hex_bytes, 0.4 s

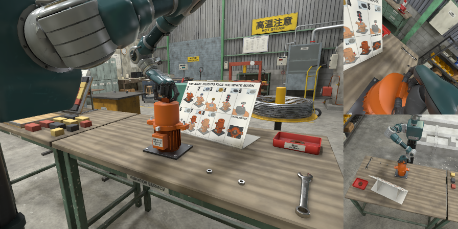R -29 133 772, 0 100 1, 85 1 -53, 22, tips 17 21 107, 17 71 108, 7 45 62, -10 43 56, -22 42 51. Base. Camera 1190, -1 23 97, 100 4 0

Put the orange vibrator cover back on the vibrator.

8018037E0800800800EDB7F172484F7E28D385E800800800800800800800800800800800800
